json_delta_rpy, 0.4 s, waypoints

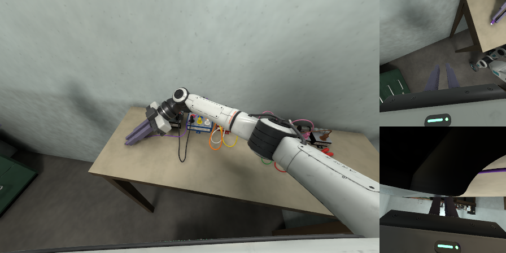R 461 214 897, -31 81 -50, -93 -36 0, 12. L 424 548 1048, 15 -7 -99, -43 -90 0, 21. Base. Head -2 50. Camera 147 -3 1338, 65 -3 -76, -4 -100 0

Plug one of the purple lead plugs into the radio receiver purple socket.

{"right": {"position": {"x": 0.0, "y": -0.1, "z": 17.0}, "rotation": {"roll": -0.4, "pitch": -0.3, "yaw": 0.0}, "grip": 0.00}}
